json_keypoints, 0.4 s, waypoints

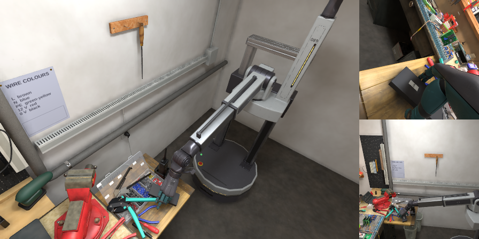R 860 -60 41, 0 -29 -96, 89 43 -13, 78, tips 15 1 122, 21 93 122, 4 94 123, -16 133 102, -35 114 89. Camera 1303 225 1037, -64 -40 -66, -60 79 11
{"arm": {"points": [860.1, -25.5, 156.0, 816.5, -81.0, 47.3, 903.6, -38.5, 34.6], "thumb": [15.0, 0.7, 122.4], "index": [21.4, 93.1, 122.0], "middle": [4.0, 93.8, 123.1], "ring": [-16.3, 132.6, 101.9], "little": [-35.0, 113.7, 89.2]}}

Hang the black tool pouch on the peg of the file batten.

{"arm": {"points": [860.5, -28.2, 149.5, 817.1, -83.7, 40.9, 903.9, -41.3, 28.2], "thumb": [14.9, 0.9, 122.5], "index": [21.4, 93.2, 122.5], "middle": [3.9, 93.6, 123.1], "ring": [-16.4, 132.1, 102.5], "little": [-36.0, 116.3, 86.6]}}
